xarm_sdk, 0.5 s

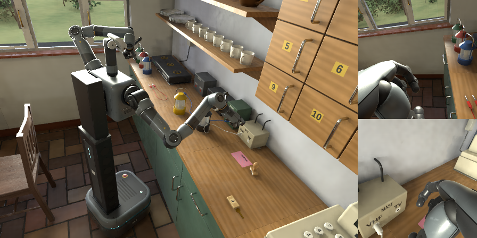R 511 -613 1072, 44 3 -90, 3 -100 -2, 29, tips 17 15 108, 27 78 109, 6 44 75, -13 40 67. L 401 282 1234, 41 -5 -91, 4 -100 7, 13, tips 17 -26 107, 26 -67 109, 6 -44 75, -13 -40 67. Base. Camera -613 -1146 1892, 61 55 -57, 70 -71 7
right.set_servo_cartesian([510.7, -612.6, 1072.0, -178.8, -25.9, 1.2])
right.set_gripper_position(260)
right.move_thumb(17.3, 14.9, 108.2)
right.move_index(26.8, 77.7, 108.9)
right.move_middle(5.6, 43.9, 75.0)
right.move_ring(-13.1, 40.2, 66.8)
left.set_servo_cartesian([401.1, 281.9, 1233.9, 175.8, -23.9, 3.7])
left.set_gripper_position(115)
left.move_thumb(17.1, -25.8, 107.3)
left.move_index(25.8, -66.6, 108.6)
left.move_middle(5.6, -43.9, 75.0)
left.move_ring(-13.1, -40.2, 66.8)
base.move(0.0, 0.0, 0.0)

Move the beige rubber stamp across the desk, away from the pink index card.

right.set_servo_cartesian([455.3, -716.7, 1045.0, -177.2, -25.8, -4.6])
right.set_gripper_position(262)
right.move_thumb(17.4, 15.3, 108.4)
right.move_index(26.8, 77.1, 108.9)
right.move_middle(5.6, 44.4, 74.6)
right.move_ring(-13.3, 40.2, 66.9)
left.set_servo_cartesian([400.9, 282.0, 1233.8, 175.8, -23.9, 3.7])
left.set_gripper_position(116)
left.move_thumb(17.2, -25.2, 107.8)
left.move_index(25.4, -67.3, 108.7)
left.move_middle(5.6, -44.1, 75.6)
left.move_ring(-13.3, -40.7, 66.6)
